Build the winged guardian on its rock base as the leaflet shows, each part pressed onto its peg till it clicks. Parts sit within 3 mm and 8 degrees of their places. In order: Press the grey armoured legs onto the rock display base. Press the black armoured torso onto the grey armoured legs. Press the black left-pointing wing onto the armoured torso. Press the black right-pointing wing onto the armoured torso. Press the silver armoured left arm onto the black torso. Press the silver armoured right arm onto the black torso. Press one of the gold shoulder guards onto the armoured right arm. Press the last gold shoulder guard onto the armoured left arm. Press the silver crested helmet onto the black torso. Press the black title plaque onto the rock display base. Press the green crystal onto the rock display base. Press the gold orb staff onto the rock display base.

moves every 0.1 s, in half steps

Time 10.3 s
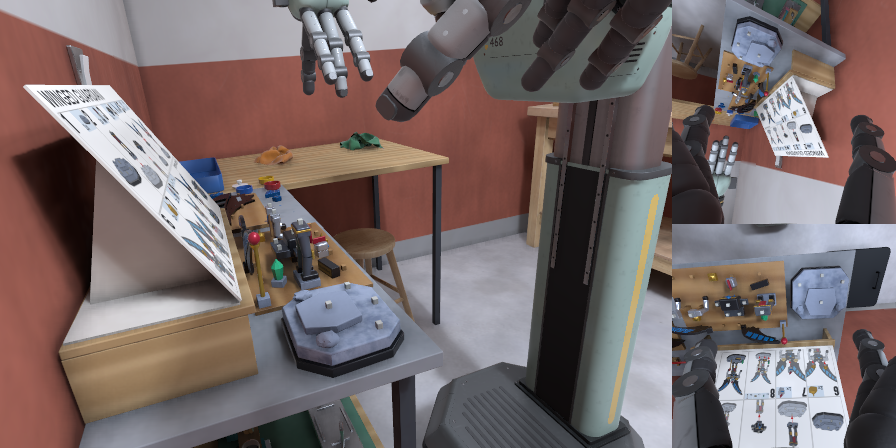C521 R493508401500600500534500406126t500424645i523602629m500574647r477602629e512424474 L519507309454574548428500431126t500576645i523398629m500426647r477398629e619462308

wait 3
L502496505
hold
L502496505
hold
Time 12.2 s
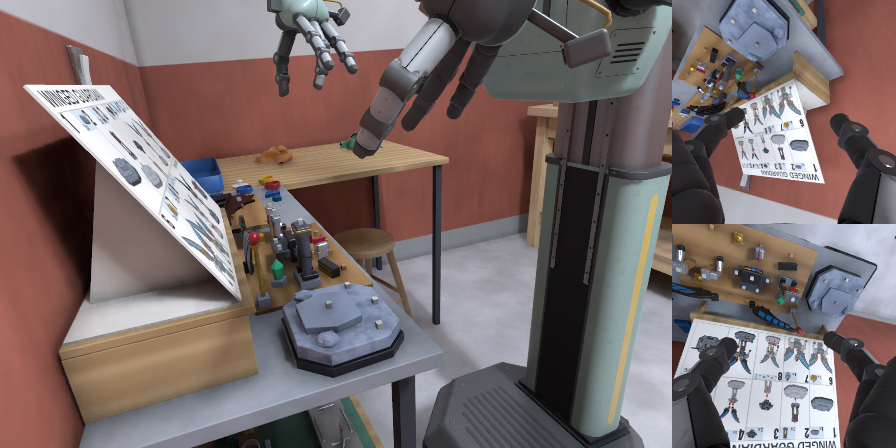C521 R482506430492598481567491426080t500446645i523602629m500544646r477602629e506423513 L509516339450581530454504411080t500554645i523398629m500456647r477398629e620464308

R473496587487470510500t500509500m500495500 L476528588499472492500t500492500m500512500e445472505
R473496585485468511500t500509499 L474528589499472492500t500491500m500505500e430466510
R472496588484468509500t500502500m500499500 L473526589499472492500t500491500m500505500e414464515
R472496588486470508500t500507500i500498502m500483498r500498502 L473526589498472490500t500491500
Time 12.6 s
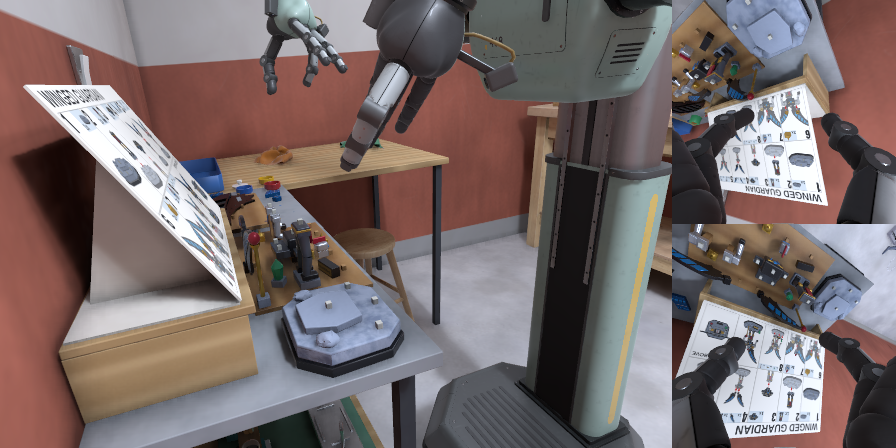C521 R476506448491594468583490445070t500453645i523602629m500541646r477602629e510429538 L502523358451585518474506404062t500544645i523398629m500464647r477398629e605457310

R472496588487470510500t500498500i500501500m500499500r500501500 L473528591498472490500t500491500
R472496588487470510500t500501500 L474528589497474493500t500496500
R471496586487470510500t500501500m500505501e526564581 L475528586497474493500t500495500e384464555
R473496585485468511500t500504500m500503500 L473530587499472492500t500498499m500505499e380466570
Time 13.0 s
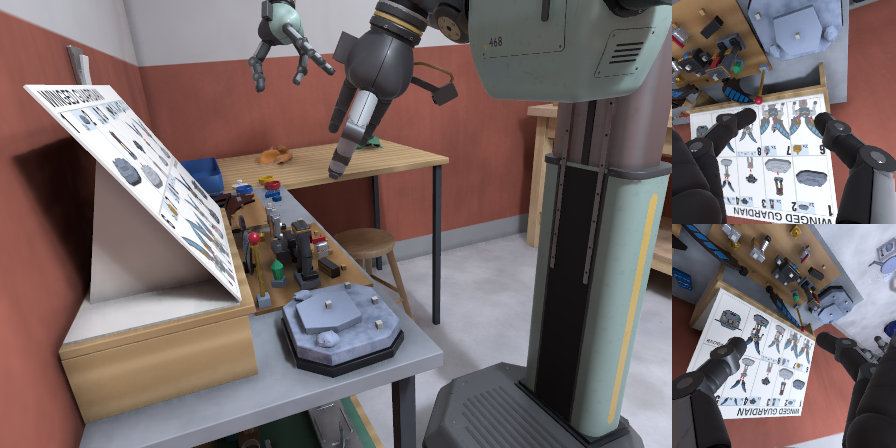C521 R469505464492590458593491464067t500454645i523602630m500539647r477602630e516440558 L497529374454588508492505400055t500539645i523398629m500466647r477398629e581449319

R473498585486468508500m500502500 L471530586499472492500t500492499i500504503m500514497r500504503e380474583
R472496583487470510500e520552544 L473530585498472490500t500498500i500499500m500499500r500499500
R474496578487472510500 L474530584499472492500m500495501
R478498567489476509500i500502498r500502498 L475530581499474492500m500493501
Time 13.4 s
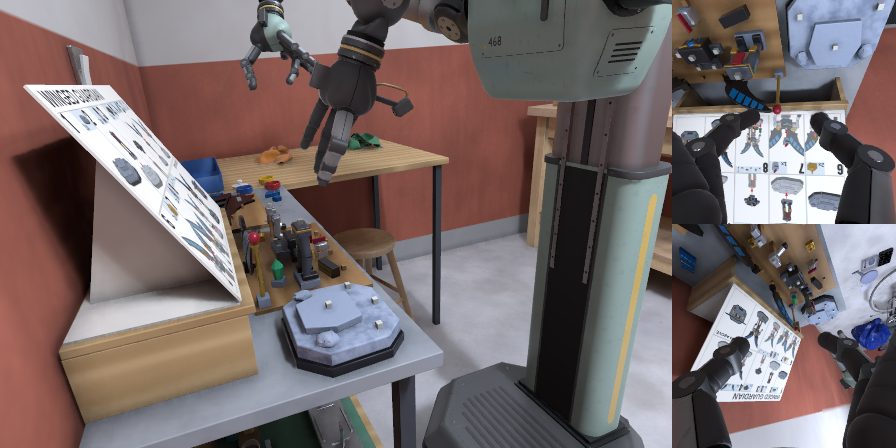C521 R462504484498584446599496489065t500457645i523601630m500540647r477601630e521452570 L489537396461592496516503401049t500535645i523398629m500468647r477398629e556444337

R483496554493478508500 L477530574499476492500
R489494543494482505500 L479528565499480494500
R491496533495486504500 L483528554498482496500
R494498520497492503500 L488524541498486496500e463514563
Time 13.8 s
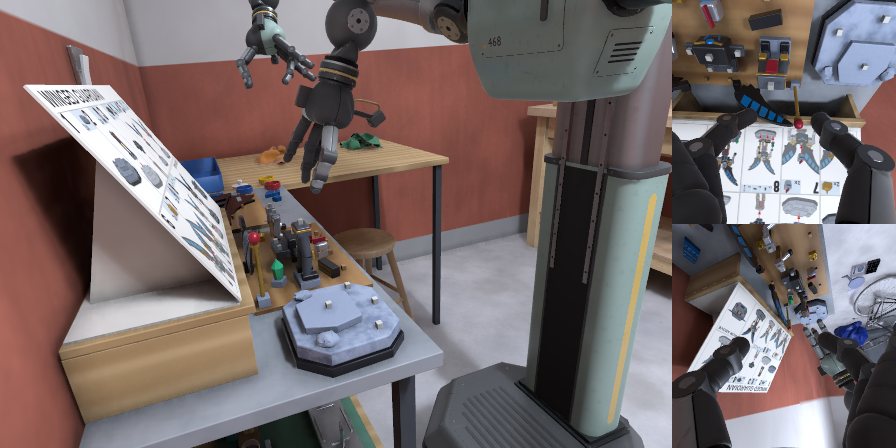C521 R458504493502581442600499501065t500457645i523601631m500540647r477601631e523455572 L484544409467594489531500405051t500535645i523398629m500467647r477398629e541448356

R499496512499496503500 L489520529498490496500e475510547
R502496504 L493516514
R504496498500498500500 L500512504
R503498497 L501506497
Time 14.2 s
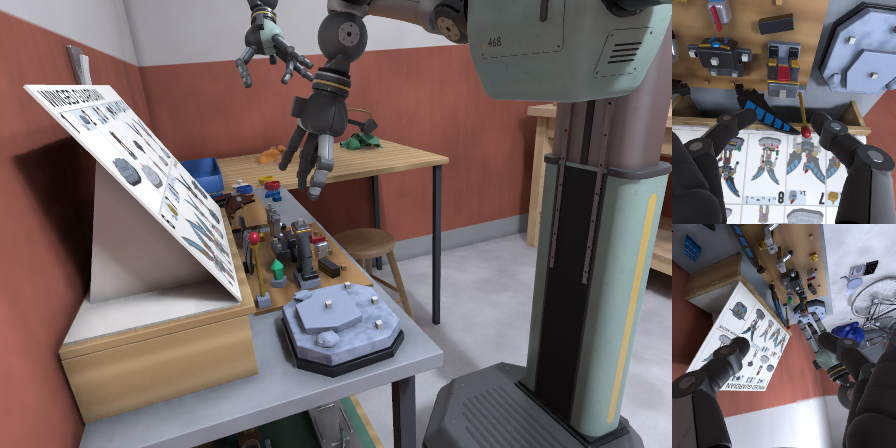C521 R458504494502581441600500503065t500457645i523601631m500540647r477601631e523455572 L482547412469594488534499406051t500535645i523398629m500467646r477398629e537450363

hold
hold
hold
hold
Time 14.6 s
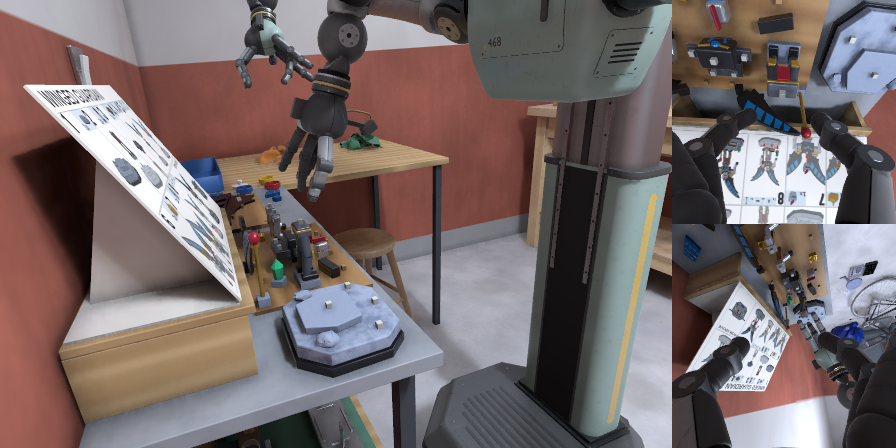C521 R458504494502581441600500503065t500457645i523601631m500540647r477601631e523455572 L482547412469594488534499406051t500535645i523398629m500467647r477398629e537450362

L504498498
R505496498 L505498496
R507494497
L503498497
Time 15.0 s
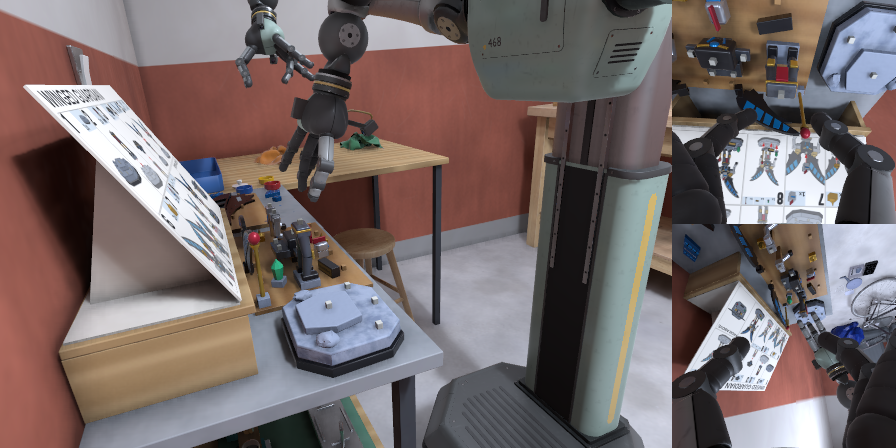C521 R458504494502581441600500503065t500457645i523601631m500540647r477601631e523455572 L482547411468594488534499406051t500535645i523398629m500467646r477398629e537450362

hold
hold
L502504499
L499510498
L495520498
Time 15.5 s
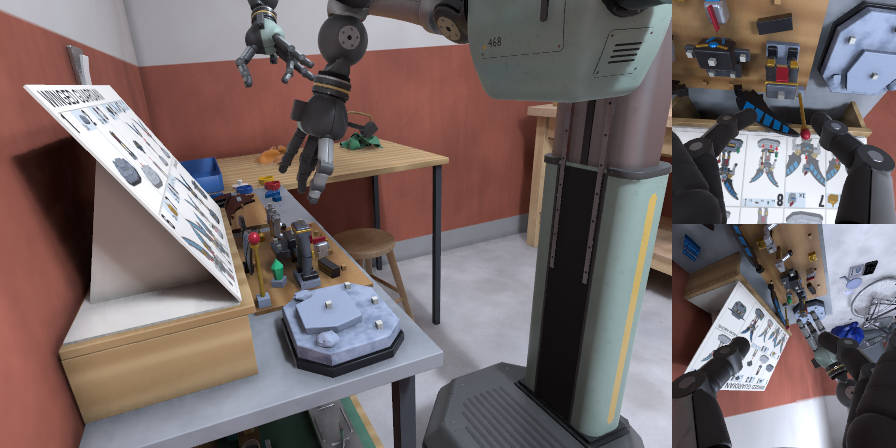C521 R458504494502581441600500503065t500457645i523601631m500540647r477601631e523455572 L482548411468594488534499406051t500535645i523398629m500467647r477398629e537451362

L493530499501500502500
L491540500501502502500
L490546498
L492542497
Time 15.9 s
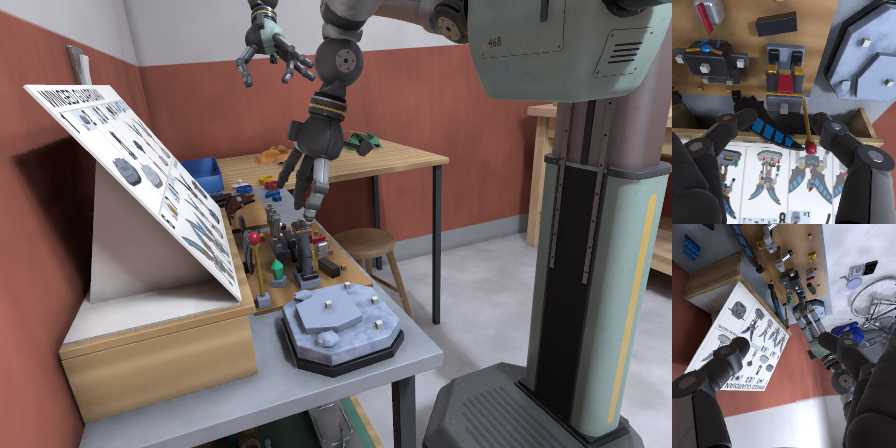C521 R458504494502581441600500503065t500457645i523601631m500540647r477601631e523455572 L479557411468594488533500406051t500535645i523398629m500467646r477398629e535456363

L494536496
R504498498 L497524499
L501514497e496506506
L501504497
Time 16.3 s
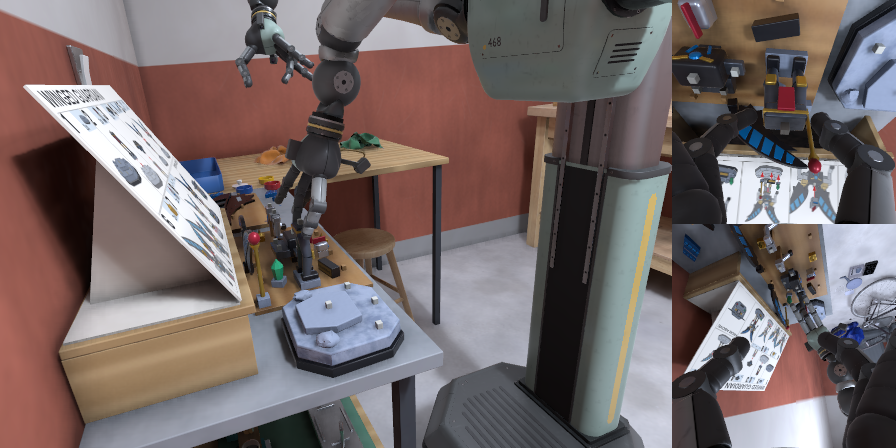C521 R458504494502581441600500503065t500457645i523601631m500540647r477601631e523455572 L478563411468594488533500406051t500535645i523398629m500467646r477398629e533460364

hold
hold
hold
L502502499t500497500m500503500
Lt500495500m500505500
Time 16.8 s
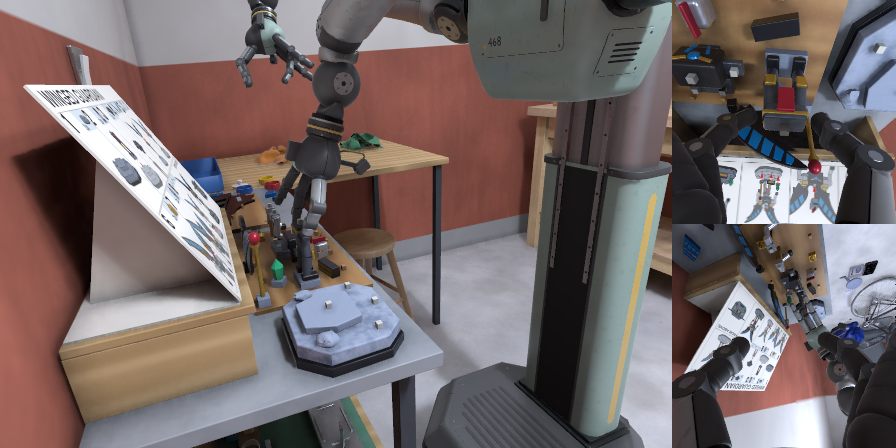C521 R458504494502581441600500503065t500457645i523601631m500540647r477601631e523455572 L478564411468594488533500406050t500535645i523398629m500467647r477398629e533460364

L504502498t500495500
Lt500495500m500505500
Lt500495500m500505500
Lt500495500m500505500
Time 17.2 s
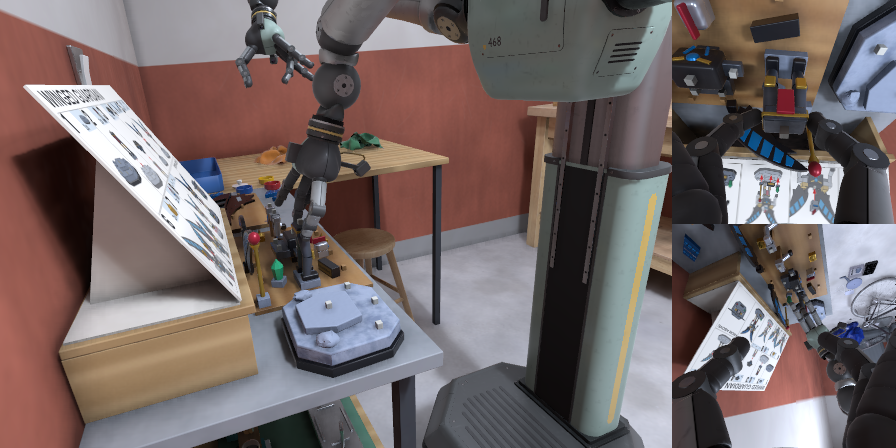C521 R458504494502581441600500503065t500457645i523601631m500540647r477601631e523455572 L478564411468594488533500406039t500530645i523398629m500473647r477398629e533460364

Lt500498500m500505500
Lt500486496i500502502m500521493r500502502
Lt500472489i500505504m500540480r500505504
Lt500461480i500506505m500552465r500506505
Li500506505m500551466r500506505
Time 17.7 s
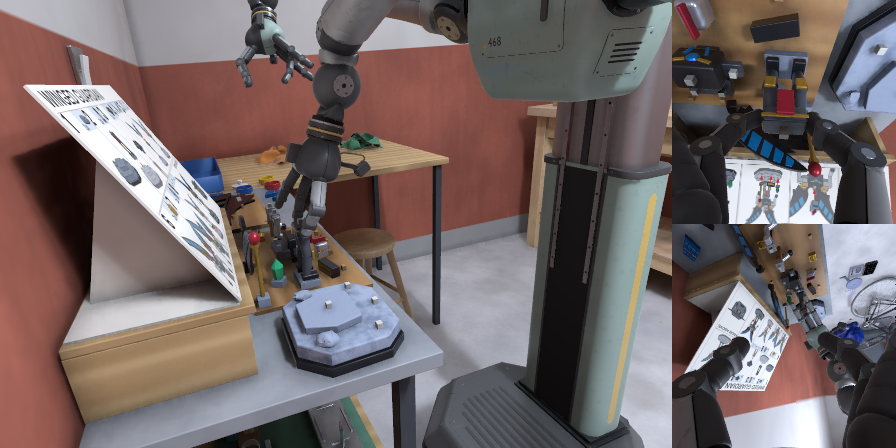C521 R458504494502581441600500503065t500457645i523601631m500540647r477601631e523455572 L478564411468594489533500406033t500526644i523402633m500476646r477402633e533460364

L502496499i500506505m500552465r500506505
L502490499i500507505r500507505
L504482498i500507504r500507504
L503470497i500507504r500507504
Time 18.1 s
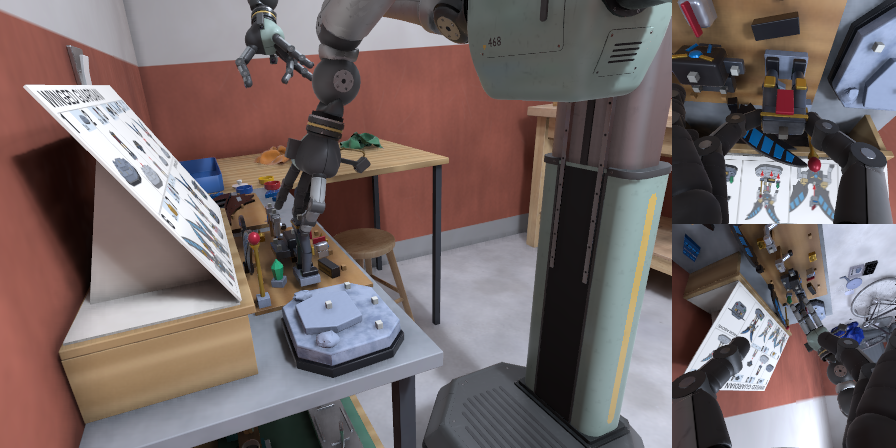C521 R458504494502581441600500503065t500457645i523601631m500540647r477601631e523455572 L478562411468594489533500406032t500526644i523411639m500476646r477411639e534460364

L503458492i500507504r500507504
L509448476i500507504r500507504
L516442458i500507504r500507504
L520444434i500507503r500507503e540464442
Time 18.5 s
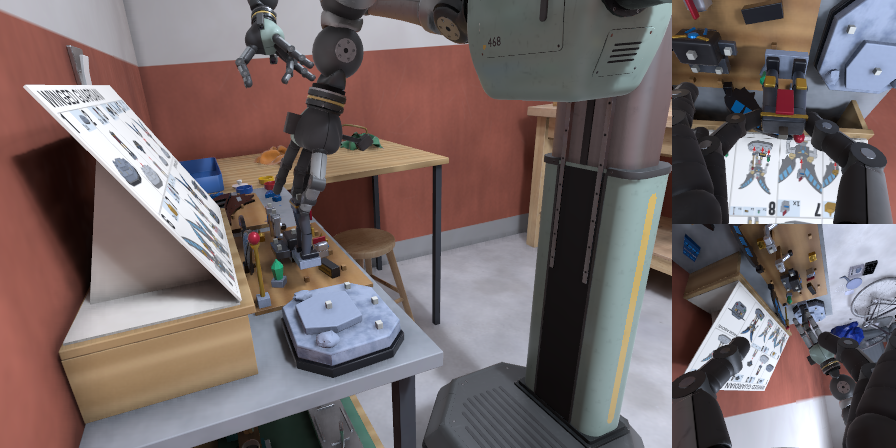C521 R458504494502581441600500503065t500457645i523601631m500540647r477601631e523455572 L480550405467594489533500406032t500526644i523419643m500475646r477419643e538453358

L526454411502500499500e552468426
L528470402e558482419
L529482399e558492421
L527494411502500499500e554502431
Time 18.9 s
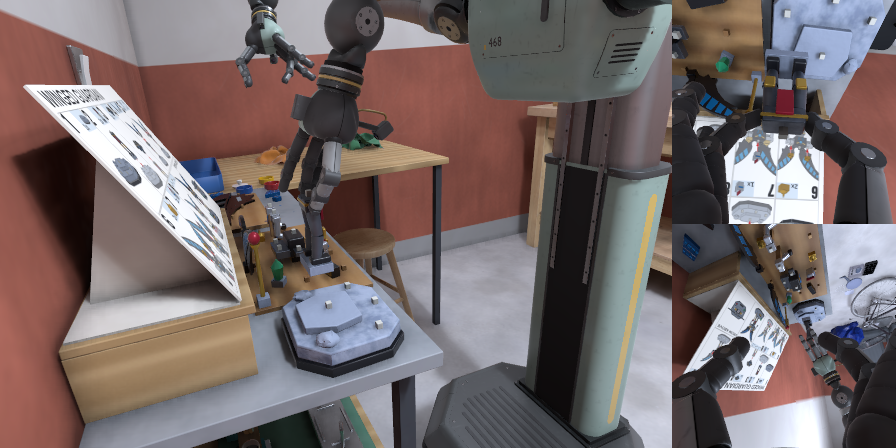C521 R458503493502581441600500503065t500457645i523601631m500540647r477601631e523455572 L486545384467594490533501406032t500526644i523423645m500475646r477423645e550449341

L523502424e548506445
L519512441
L513518461
L508518479
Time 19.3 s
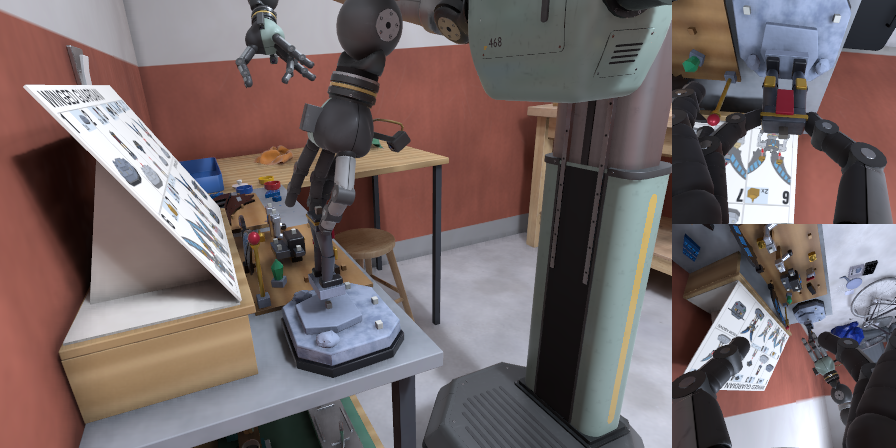C521 R458504494502581441600500503065t500457645i523601631m500540647r477601631e523455572 L489548373468594490533502406032t500526644i523423645m500475646r477423645e559451332

L503514492
hold
L503502501
hold
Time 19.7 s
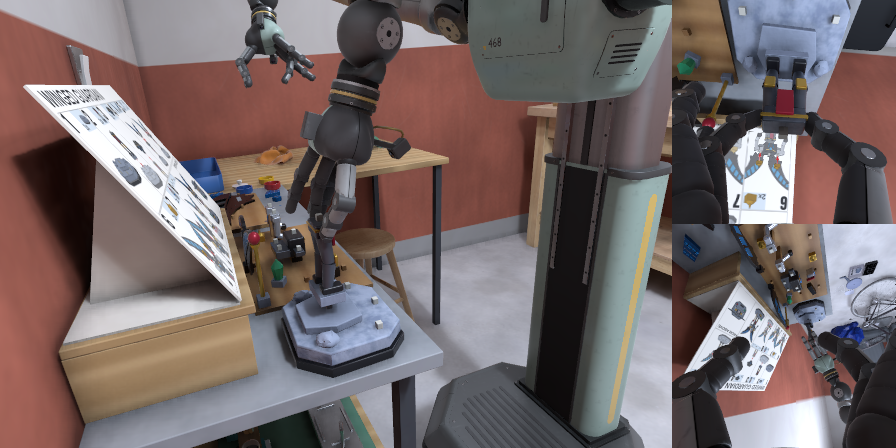C521 R458504494502581441600500503065t500457645i523601631m500540647r477601631e523455572 L489550372468594490533502406032t500526644i523423645m500475646r477423645e559452331

hold
L504498498
L504502498501502502500
L504508498
L504510498500502500500
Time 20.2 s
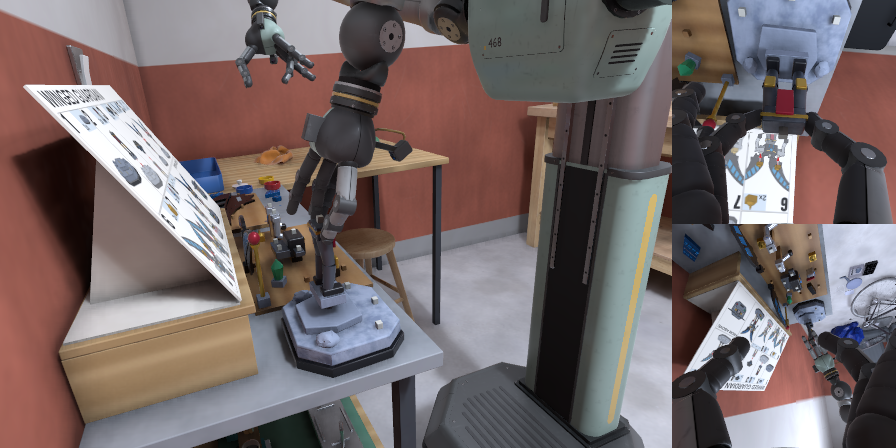C521 R458504494502581441600500503065t500457645i523601631m500540647r477601631e523455572 L489551372467594491532502405032t500526644i523423645m500475646r477423645e559453331

L504510498
L502510499
L502510499
L504508498
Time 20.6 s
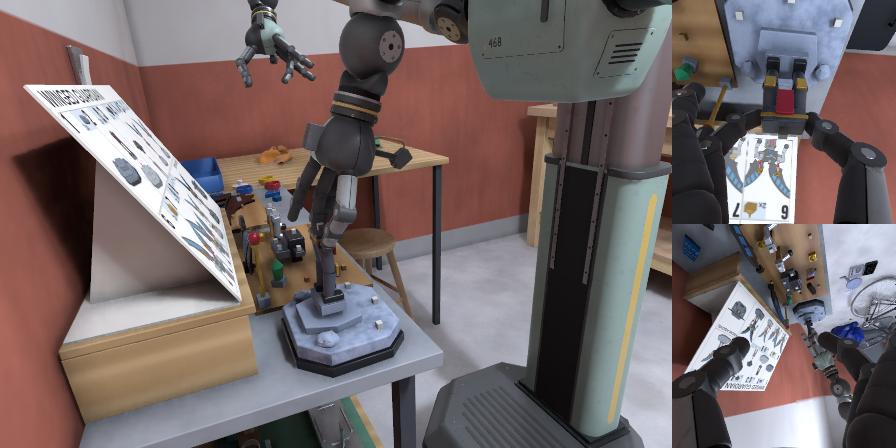C521 R458504494502581441600500503065t500457645i523601631m500540647r477601631e523455572 L489553372467594491532502405032t500526644i523423645m500475646r477423645e558454331

L504506498
hold
hold
hold
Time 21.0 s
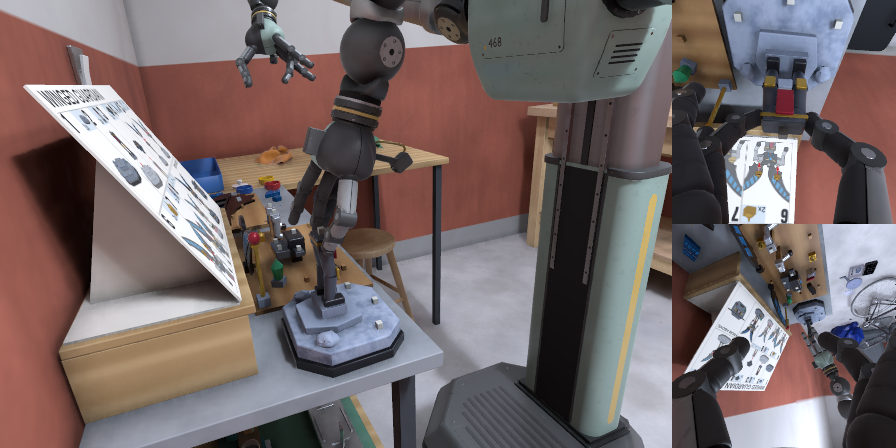C521 R458504494502581441600500503065t500457645i523601631m500540647r477601631e523455572 L489554372467594491532502405032t500526644i523423645m500475646r477423645e558455331

L502510499
L502520499
L504528498
L502536499
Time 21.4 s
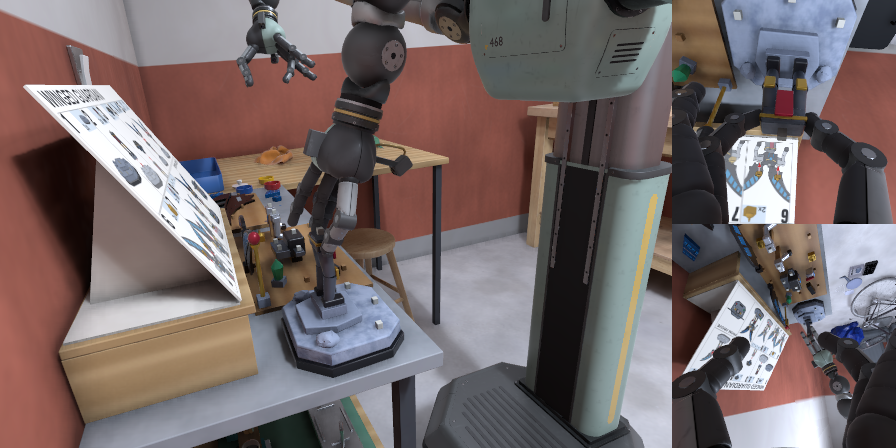C521 R459503494502581441600500503065t500457645i523601631m500540647r477601631e523455572 L489555372466593490532502405032t500525643i523423645m500475646r477423645e558456331

L503538497
L501536497
L501526497
L504514498m500552468
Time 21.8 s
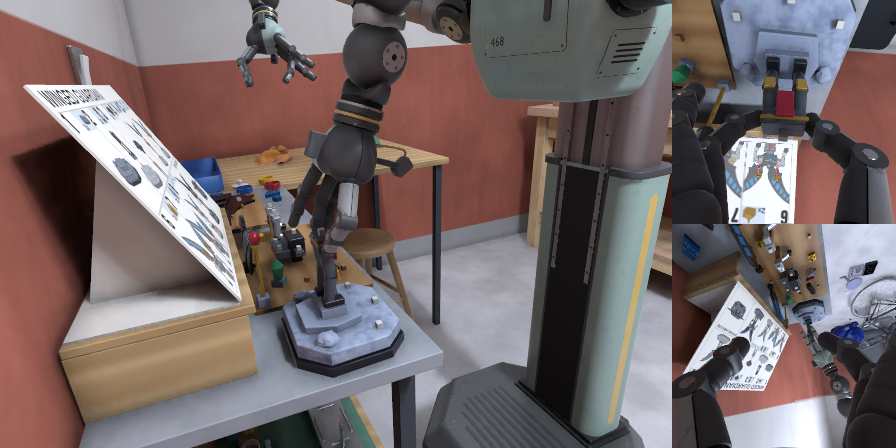C521 R459504494502581441600500503065t500457645i523601631m500540647r477601631e523455572 L489555372466594490532502405032t500526643i523423645m500476645r477423645e558456331

L504504498e499494503
L504496498
L504494498
hold
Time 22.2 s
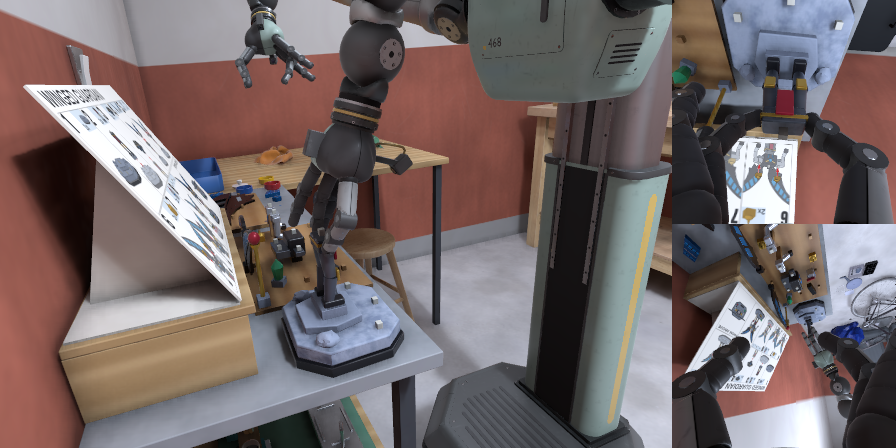C521 R458504494502581441600499503065t500457645i523601631m500540647r477601631e523455572 L489555372467594491532502405032t500526643i523423645m500476646r477423645e558455331

Lm500552466
hold
Lt500471488m500543477
L502498499t500490497m500516495
L502500499t500501500m500500501
hold
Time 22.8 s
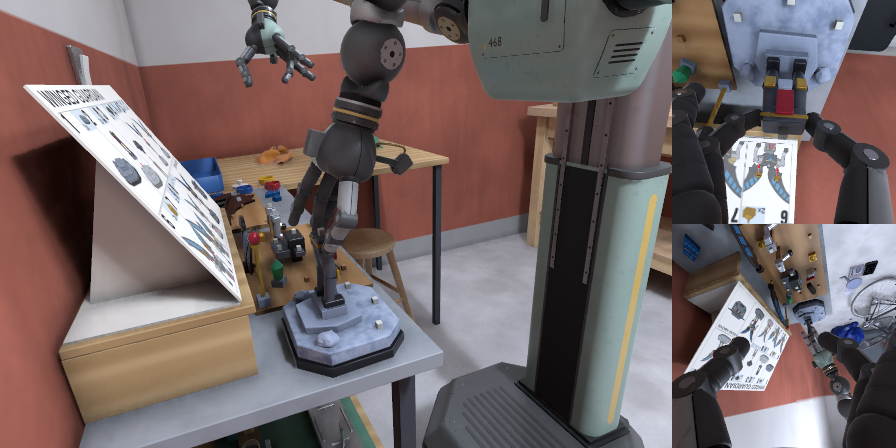C521 R459503494502581441600500503065t500457645i523601631m500540647r477601631e523455572 L489555372467594491532502405036t500528643i523423645m500474647r477423645e558455331

Lm500501500
Lt500500499m500500499
Lt500502500i500498499m500498499r500498499
Lt500504500m500497499
Lm500497500
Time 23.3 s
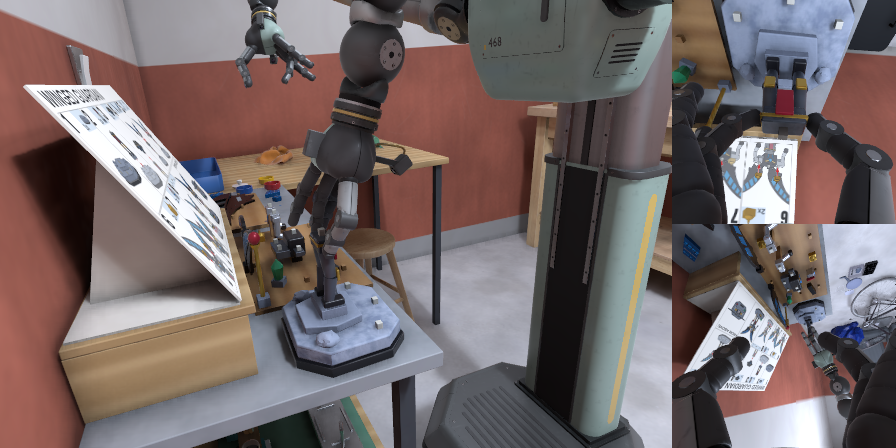C521 R458504494502581441600500503065t500457645i523601631m500540647r477601631e523455572 L489555372467594491532502405041t500530643i523421644m500471646r477421644e558455331

L504492500i500494497m500497500r500494497
L507484501t500502501i500488494m500498501r500488494
L509472500i500483490r500483490
L510462502500502500500
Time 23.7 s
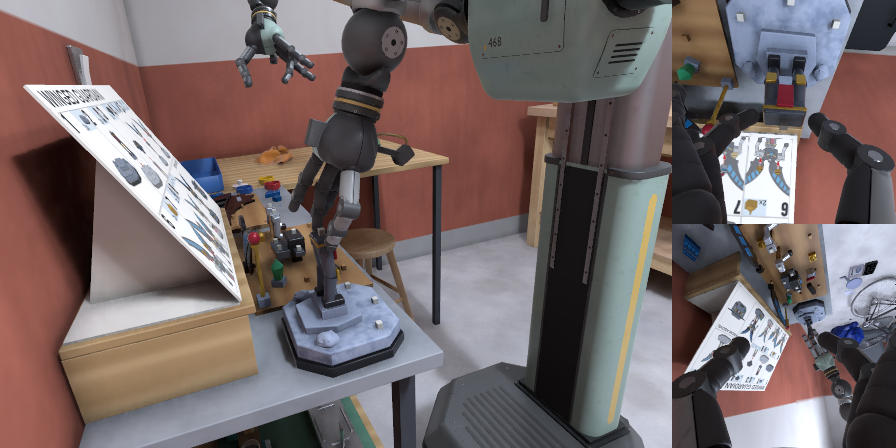C521 R458504494502581441600500503065t500457645i523601631m500540647r477601631e523455572 L490551373467594491531502405046t500533644i523407637m500468647r477407637e559453330

L508458512500510500500t500501501i500490492r500490492
L504462523500518500500i500492494r500492494
L497472537500528500500
L493482547500536500500e491488513
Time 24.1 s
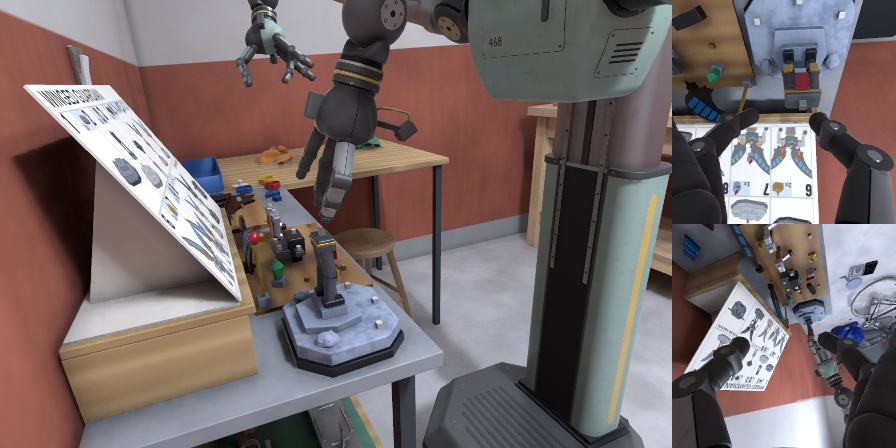C521 R459504494502581441600500503065t500457645i523601631m500540647r477601631e523455572 L489544379466594496515502401047t500534645i523398629m500468647r477398629e560449331

L488492556500544500500e484492518
L483498560500550500500e479500521
L482504563500550500500e476506520
L482506563500550500500e471508524
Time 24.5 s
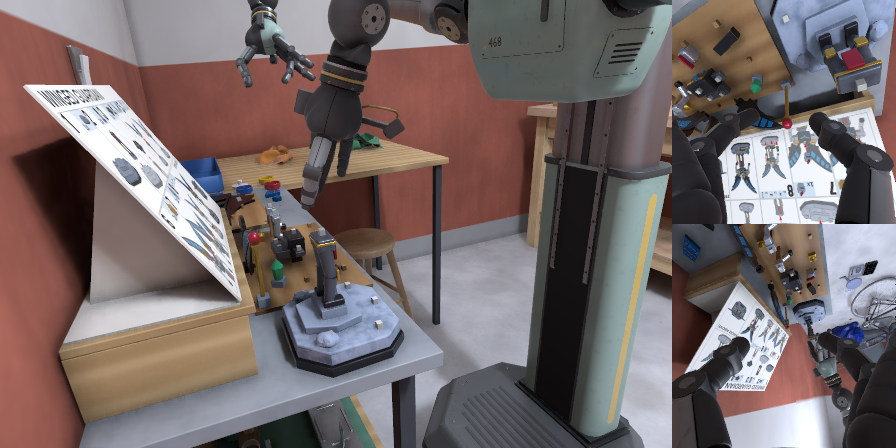C521 R458504494502581441600500503065t500457645i523601631m500540647r477601631e523455572 L485544393467594508479501402047t500534645i523398629m500468647r477398629e556448335

L482512563500550500500e469510527
L482514561501550502500e469512529
L481516564501552502500e466514535
L481518564500550500500e463516539
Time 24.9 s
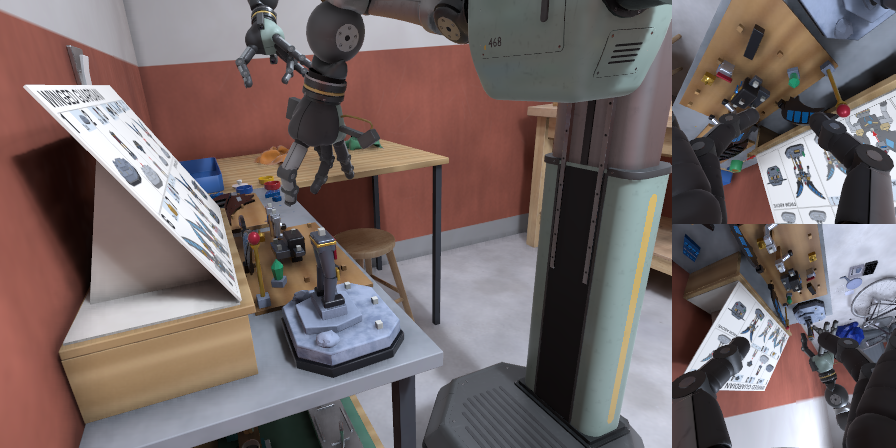C521 R458504494502581441600500503065t500457645i523601631m500540647r477601631e523455572 L480547407472594520443501418047t500534645i523398629m500468647r477398629e549450342

L482520561500548500500e463516543
L480520562500550500500e462514548
L480524562500548500500e462516552
L480524557501546502500e464516556
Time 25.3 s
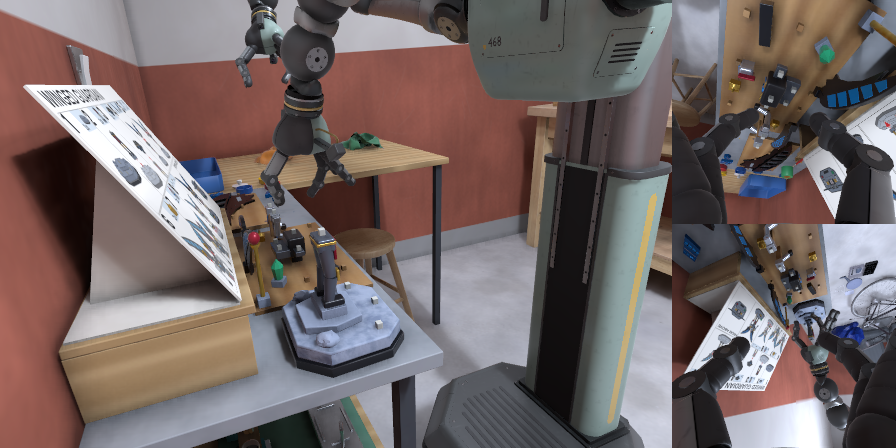C521 R458504494502581441600500503065t500457645i523601631m500540647r477601631e523455572 L475553421481594528418500443047t500534645i523398629m500468647r477398629e541453352

L483524549501540502500e469518552
L487522543500534500500
L492522535500526500500
L494520525501518502500
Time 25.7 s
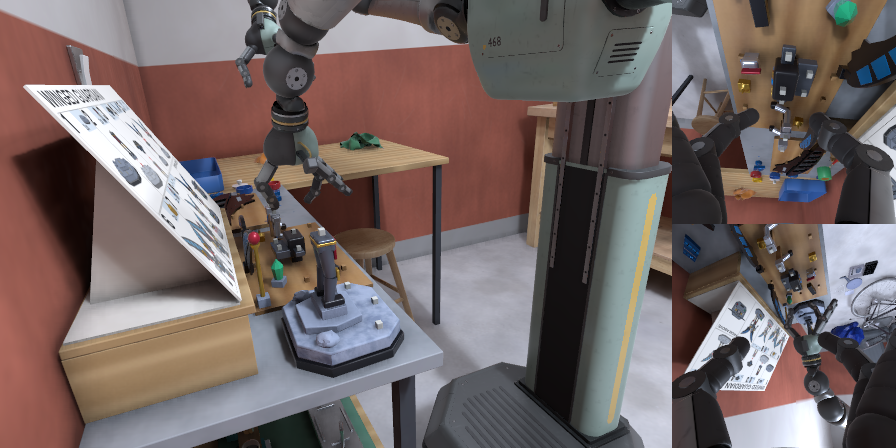C521 R458504494502581441600500503065t500457645i523601631m500540647r477601631e523455572 L472558430488594532407500464047t500534645i523398629m500468647r477398629e535457362

L497518512501510502500
L500512504
L503506501500500500500
hold
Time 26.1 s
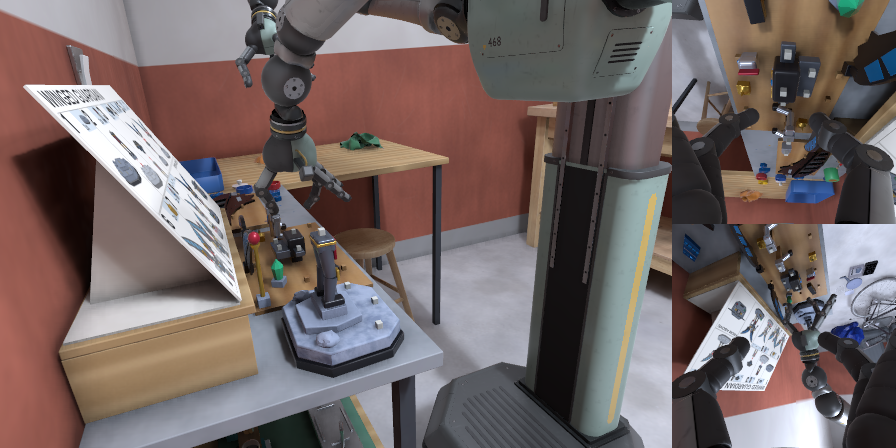C521 R458504494502581441600500503065t500457645i523601631m500540647r477601631e523455572 L471560431489594532406500467047t500534645i523398629m500468647r477398629e533459365

hold
hold
L502502499t500499500m500502500
L503510501t500495499i500501501m500508498r500501501
L501520502t500499500i500500499m500502500r500500499
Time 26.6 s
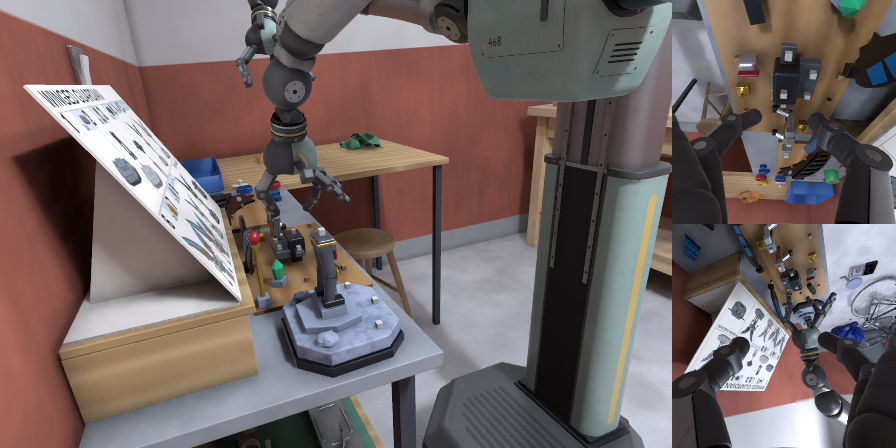C521 R458504494502581441600500503065t500457645i523601631m500540647r477601631e523455572 L471562431489594532406500467041t500532644i523398630m500473646r477398630e533460365

L500528504m500498500
L499536507
L500544509i500498498r500498498
L499540507i500498498r500498498
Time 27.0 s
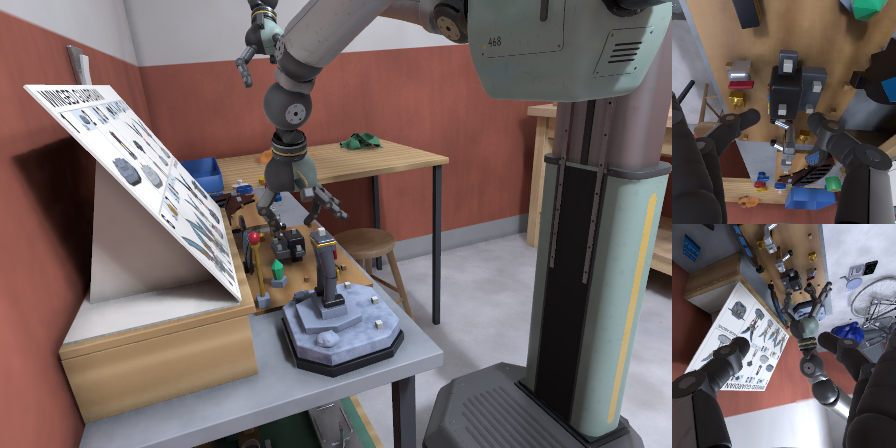C521 R458504494502581441600500503065t500457645i523601631m500540647r477601631e523455572 L470571433489594532406500467045t500532645i523401633m500470646r477401633e531465367

L502532505
L502520504
L503514501i500495496r500495496
hold
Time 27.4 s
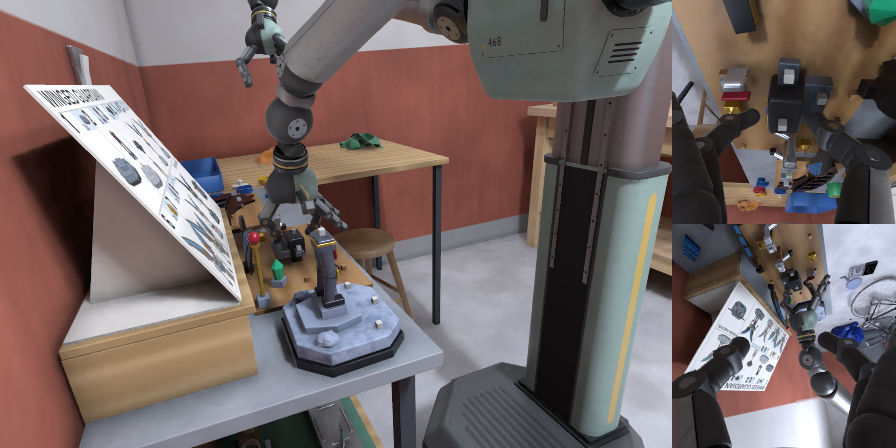C521 R458504494502581441600500503065t500457645i523601631m500540647r477601631e523455572 L470575434489594532406500467045t500532645i523401633m500469646r477401633e530469369

L502500499i500496496r500496496
Li500497497r500497497
Li500497497r500497497
Lt500499500i500497497m500501500r500497497
L502500499t500495500m500504500
L502502499
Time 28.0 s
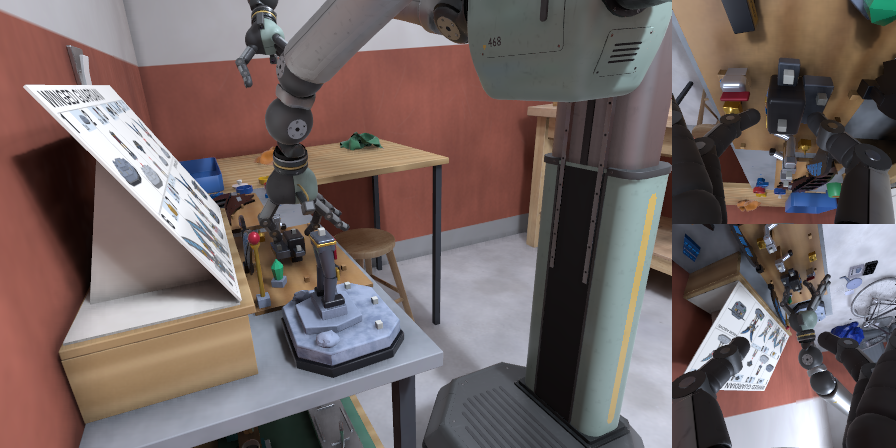C521 R458504494502581441600500503065t500457645i523601631m500540647r477601631e523455572 L470576434489594532406500467043t500531645i523401632m500470646r477401632e530470369

L503502501m500504500
Lt500496500m500504500
Lt500496500m500504500
L504498498t500496500m500504500
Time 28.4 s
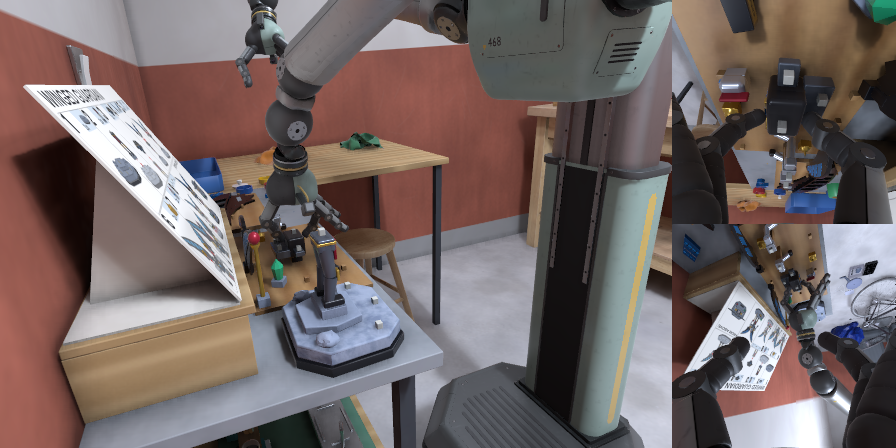C521 R458504494502581441600500503065t500457645i523601631m500540647r477601631e523455572 L470576434489594532406500467033t500526645i523401633m500475646r477401633e530470369

Lt500501500m500504500
Lt500499500m500501500
Lt500485495i500498498m500521492r500498498
Lt500470487i500501500m500540479r500501500
Lt500462480i500504503m500550466r500504503
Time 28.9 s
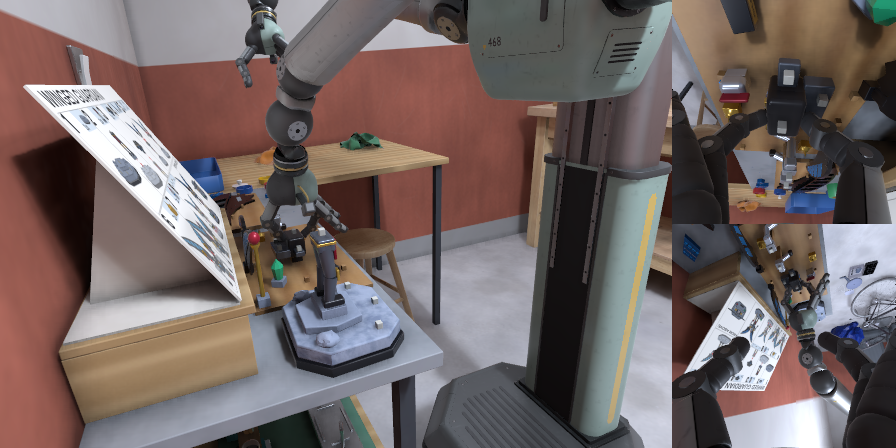C521 R458504494502581441600500503065t500457645i523601631m500540647r477601631e523455572 L470576434489594532406500467027t500524644i523404635m500479646r477404635e530470369

Li500504503r500504503
L504492498i500503502m500550465r500503502
L504484498i500502501r500502501
L504472494i500501500r500501500
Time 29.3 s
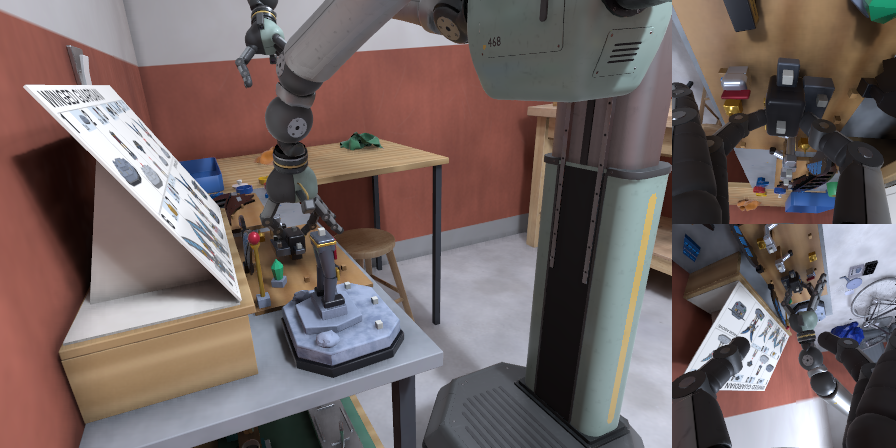C521 R458504494502581441600500503065t500457645i523601631m500540647r477601631e523455572 L470574434489594532406500467027t500523644i523413641m500478646r477413641e530469369

L505464487
L509456472
L513454457499500498500e515464471
L517448442e525454458
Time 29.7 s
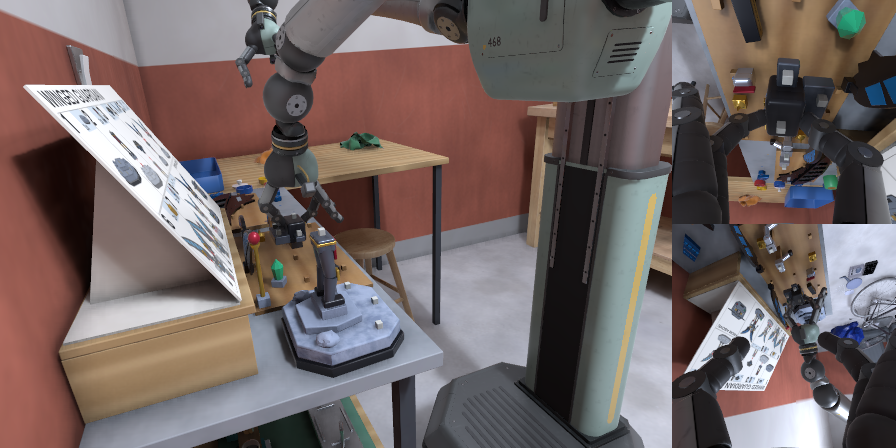C521 R458504494502581441600500503065t500457645i523601631m500540647r477601631e523455572 L472565427489594532406500467027t500523644i523416643m500478646r477416643e533463364

L521446431
L523442419
L527438413
L527440413501502497500
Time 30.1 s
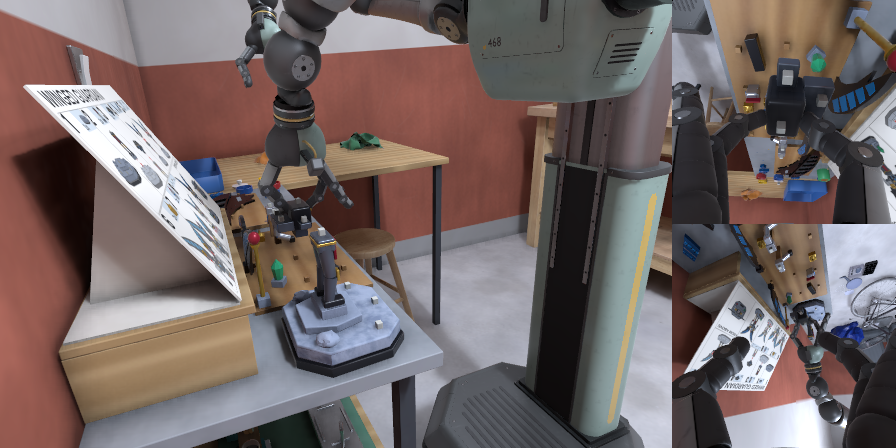C521 R458504493502581441600500503065t500457645i523601631m500540647r477601631e523455572 L477553410489594532406500467027t500523644i523416643m500478646r477416643e542453350

L526442411
L526444411e551462453
L526446411e552464459
L526448411e549472462
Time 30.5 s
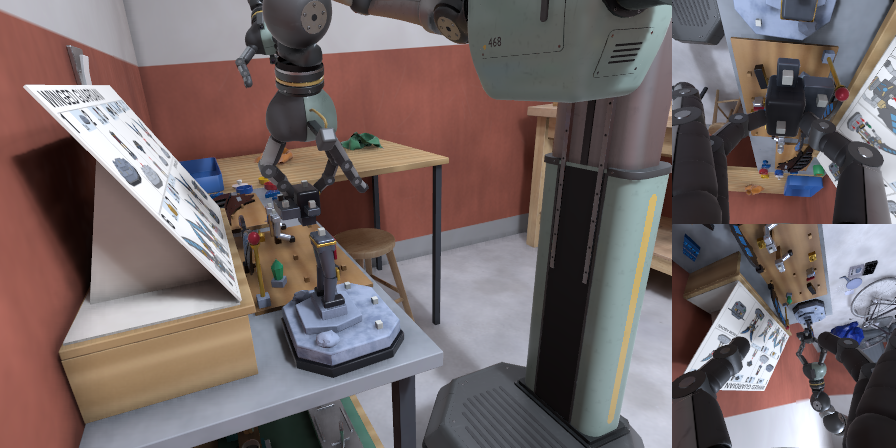C521 R458504494502581441600500503065t500457645i523601631m500540647r477601631e523455572 L483541391490594533405501468027t500523644i523416643m500478646r477416643e554445339

L525450414e546484461
L523460426501502497500e538496467
L520470434e530498475
L515480447
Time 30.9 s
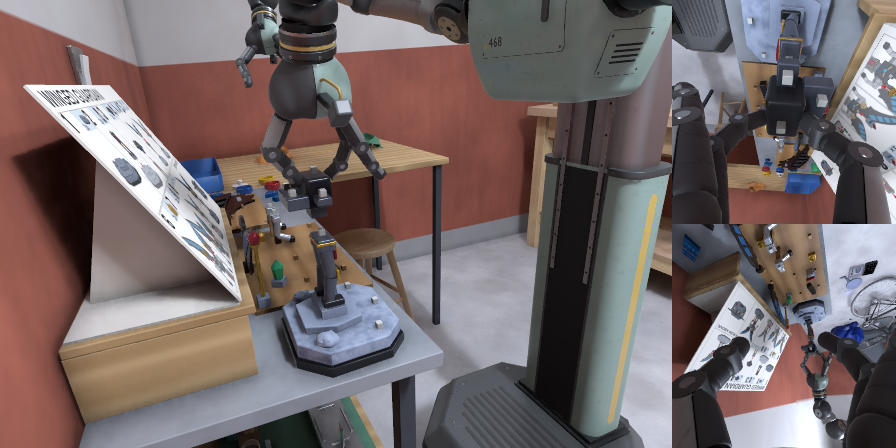C521 R458504493502581441600500503065t500457645i523601631m500540647r477601631e523455572 L487533375491594533405502468026t500523644i523416643m500478646r477416643e564443331

L513490461
L510504478
L503508492
L502508499
